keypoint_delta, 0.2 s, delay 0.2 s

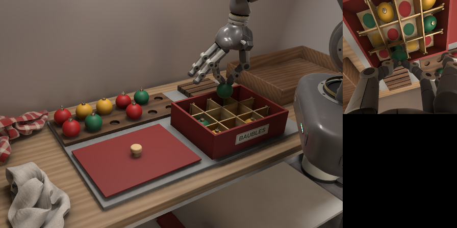R 194 470 1080, -8 100 -2, -97 -8 -23, 8, tips 0 -17 176, 30 110 168, 0 14 178, -30 110 169. Base. Camera 628, 2 49 87, 100 -3 0

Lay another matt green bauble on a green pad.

R500554500492499499507500502t500503499i500500500m500495498r500500500 B500500500
